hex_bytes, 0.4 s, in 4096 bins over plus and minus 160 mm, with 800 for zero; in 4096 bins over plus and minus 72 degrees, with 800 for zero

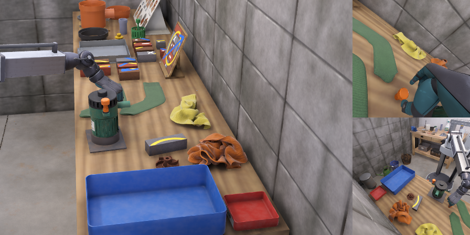R -250 917 1873, 0 100 -1, 100 0 -5, 23, tips 15 18 122, 15 77 123, 7 36 87, -9 32 79, -18 32 70. Base. Camera 990, 1 46 89, 100 -1 0

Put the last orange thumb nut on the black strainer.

8068169058088097FFC15800800800800800800800800800800800800800800800800800800
